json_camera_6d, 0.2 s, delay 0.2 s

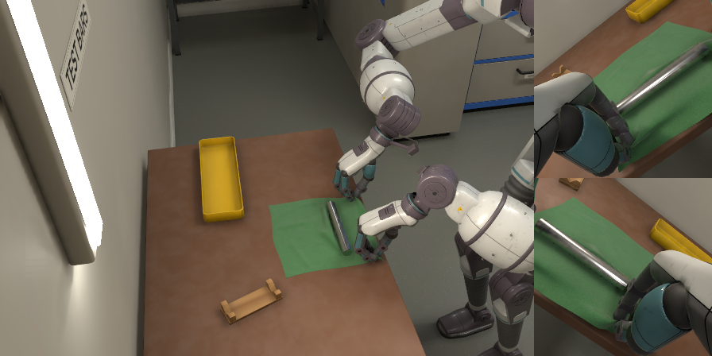R 241 42 1560, 4 76 65, -97 18 -14, 0, tips 22 52 151, 30 70 154, 6 67 153. L 268 180 1397, 5 76 65, 100 -6 1, 0, tips 21 -52 151, 30 -67 154, 6 -67 153. Base. Camera 1897, -4 -76 -65
{"right": {"position": [0.241, 0.042, 1.560], "rotation": [0.222, 0.623, -0.750, -0.974, 0.176, -0.142], "gripper": 0.000, "thumb": [0.022, 0.052, 0.151], "index": [0.030, 0.070, 0.154], "middle": [0.006, 0.067, 0.153]}, "left": {"position": [0.268, 0.180, 1.397], "rotation": [-0.046, -0.649, 0.760, 0.998, -0.064, 0.005], "gripper": 0.000, "thumb": [0.021, -0.052, 0.151], "index": [0.030, -0.067, 0.154], "middle": [0.006, -0.067, 0.153]}, "base": [0.000, 0.000, 0.000]}

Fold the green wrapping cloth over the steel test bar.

{"right": {"position": [0.241, 0.040, 1.558], "rotation": [0.222, 0.623, -0.750, -0.974, 0.177, -0.142], "gripper": 0.000, "thumb": [0.023, 0.060, 0.148], "index": [0.029, 0.062, 0.151], "middle": [0.006, 0.065, 0.152]}, "left": {"position": [0.267, 0.179, 1.395], "rotation": [-0.046, -0.649, 0.760, 0.998, -0.065, 0.005], "gripper": 0.000, "thumb": [0.023, -0.063, 0.147], "index": [0.029, -0.059, 0.151], "middle": [0.006, -0.065, 0.152]}, "base": [0.000, 0.000, 0.000]}
